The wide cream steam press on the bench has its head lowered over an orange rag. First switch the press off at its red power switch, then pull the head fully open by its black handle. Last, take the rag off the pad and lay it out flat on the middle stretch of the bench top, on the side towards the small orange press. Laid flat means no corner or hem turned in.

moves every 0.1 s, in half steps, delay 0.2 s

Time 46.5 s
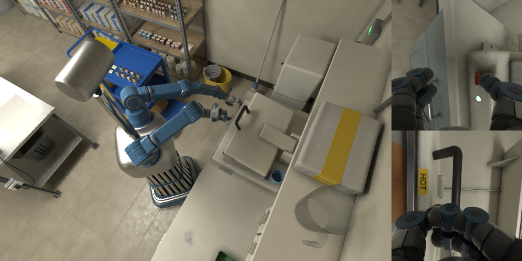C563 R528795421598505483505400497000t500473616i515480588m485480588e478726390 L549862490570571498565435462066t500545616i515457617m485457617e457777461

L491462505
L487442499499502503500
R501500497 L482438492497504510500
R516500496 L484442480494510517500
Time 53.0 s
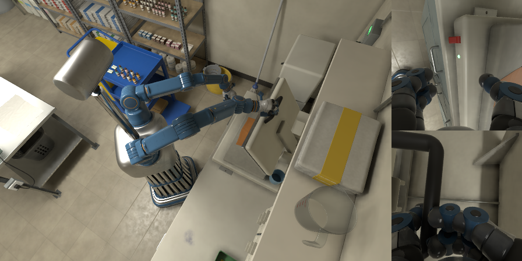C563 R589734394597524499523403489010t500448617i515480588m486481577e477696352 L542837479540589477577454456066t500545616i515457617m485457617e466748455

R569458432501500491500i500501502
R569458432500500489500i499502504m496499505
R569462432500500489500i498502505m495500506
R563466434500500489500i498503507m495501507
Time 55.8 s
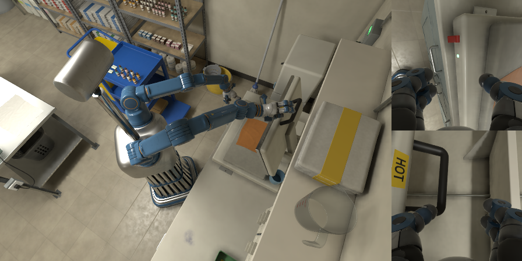C563 R581722383597526501526405485065t500458615i515545617m485546617e467684343 L543837478540589478577454456066t500545616i515457617m485457617e466748455

R402528534505516526500
R404532534505518526500m500499500
R406538535505518526500
R413550534506516528500
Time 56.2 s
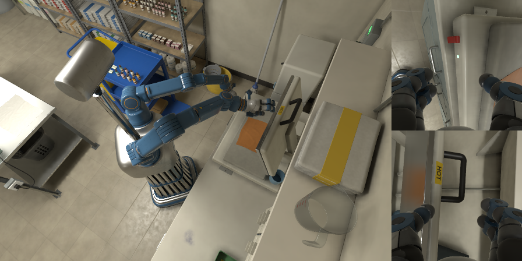C563 R563727389591540493538410479066t500456616i516544617m485544617e459677344 L543837478540589477577454456066t500545616i515457617m485457617e466748455

R420560532504516528500
R433576527504514528500
R451590522505512526500
R471598513505510524500
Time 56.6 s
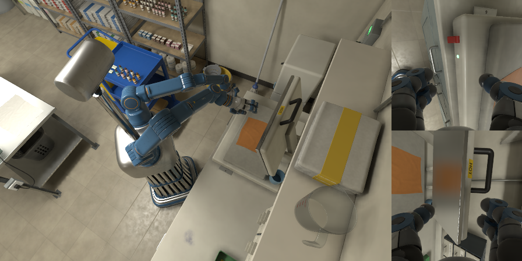C563 R543741397579559484554421470066t500455616i516544617m485544617e458677349 L543837478540589478577454456066t500545616i515457617m485457617e466748455

R486602509504506522500
R496604506502506518500
R498602505502506518500 L500498496
R498602505502504518500 L509496478504498499500
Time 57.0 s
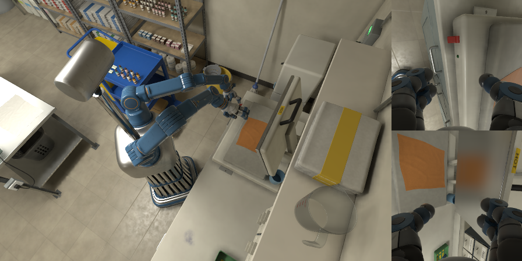C563 R540763399567572481563431465066t500455616i516544617m485544617e466684355 L543837478540589478577454456066t500545616i515457617m485457617e466748455

R498602505504504518500 L518494457507496495500
R499602503504504516500 L524492444509496495500e512480446
R499602503504504516500 L527492441511494494500
R498602505504504518500 L528492438511494494500
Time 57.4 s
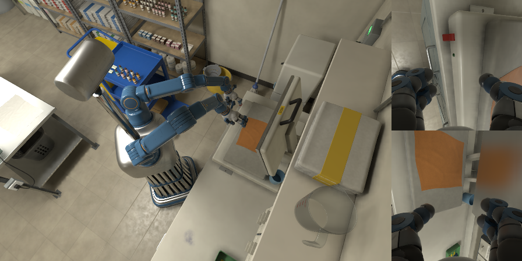C563 R540783400558579481570440461066t500455616i516544617m485544617e475695360 L546836472542589481577454456066t500545616i515457617m485457617e468745447

R498602507504504518500e539572513 L526492439510494492500
R498602505502504516500e538576510 L527492441510494492500
R499602503502504516500 L526492439511494494500
R500596504504504516500 L526492439511494494500
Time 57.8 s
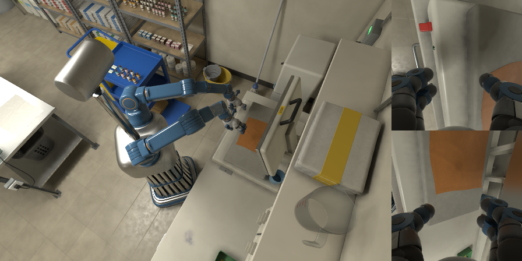C563 R540806401546587480576450458066t500455616i516544617m485544617e483710364 L552835459547588490577453456066t500545616i515457617m485457617e470742436

R498588505506504515500 L527492441510494492500
R498568505504502511500 L524492449508494493500
R499546503500502506500 L517492460507496495500
R498522501501500504500 L508496476
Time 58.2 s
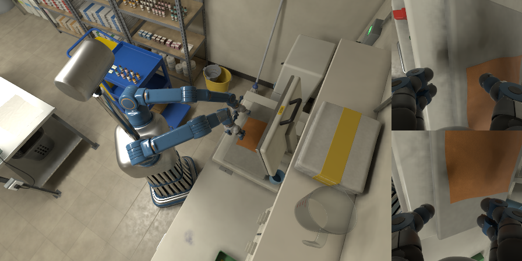C563 R540827402535592481580461454066t500455616i516544617m485544617e488725366 L559833446552586499576453456066t500545616i515457617m485457617e470743424

hold
R498498501500500500500
hold
hold
